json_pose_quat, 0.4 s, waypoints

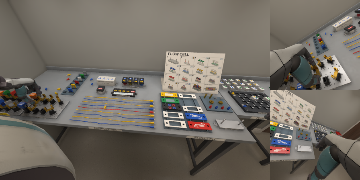R 629 -230 222, 0 0 -100, 100 0 0, 119, tips 21 -14 152, 30 130 154, 6 130 155. L 215 775 129, 0 1 -100, -80 -60 -1, 20, tips 21 -31 153, 22 -86 154, 9 -56 79. Base. Head 36 40. Camera 198 50 560, 62 45 -64, 59 -81 0
{"right": {"position": [0.629, -0.230, 0.222], "rotation": [0.000, -0.707, -0.707, -0.001], "gripper": 0.119, "thumb": [0.021, -0.014, 0.152], "index": [0.030, 0.130, 0.154], "middle": [0.006, 0.130, 0.155]}, "left": {"position": [0.215, 0.775, 0.129], "rotation": [0.005, -0.895, 0.445, 0.005], "gripper": 0.020, "thumb": [0.021, -0.031, 0.153], "index": [0.022, -0.086, 0.154], "middle": [0.009, -0.056, 0.079]}, "base": [0.000, 0.000, 0.000], "head": [0.628, 0.699]}

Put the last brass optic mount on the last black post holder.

{"right": {"rotation": [-0.001, -0.707, -0.707, 0.000]}, "left": {"position": [0.205, 0.768, 0.108], "rotation": [0.000, -0.884, 0.468, 0.002], "gripper": 0.004, "thumb": [0.022, -0.040, 0.151], "index": [0.023, -0.077, 0.153]}}
